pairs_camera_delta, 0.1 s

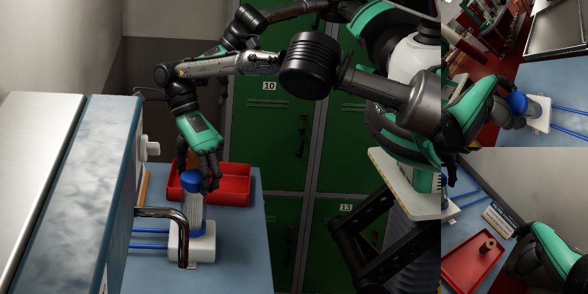R -36 -111 1643, -5 89 46, -98 6 -21, 63, tips 15 8 125, 24 85 126, 6 85 125, -10 40 66, -22 40 59. L -53 67 1406, -6 89 46, -65 -39 65, 66, tips 15 -6 125, 24 -87 126, 7 -87 125, -10 -40 66, -22 -39 60. Base. Camera 885, 5 -88 -46

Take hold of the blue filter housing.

R: position x=+0 y=+0 z=+1 grip=+1 thumb thumb_x=+0 thumb_y=+0 thumb_z=+0 index index_x=+0 index_y=+0 index_z=+0 middle middle_x=+0 middle_y=+0 middle_z=+0 ring ring_x=+0 ring_y=+0 ring_z=+0 little little_x=+0 little_y=+0 little_z=+0 | L: position x=+0 y=+0 z=+0 rotation rx=+0.0 ry=+0.3 rz=+0.1 grip=-2 thumb thumb_x=+0 thumb_y=-2 thumb_z=+0 index index_x=+0 index_y=+2 index_z=+0 middle middle_x=+0 middle_y=+3 middle_z=+0 ring ring_x=+0 ring_y=+0 ring_z=+0 little little_x=+0 little_y=+0 little_z=+0 | base forward=+0 left=+0 turn_left=+0.0
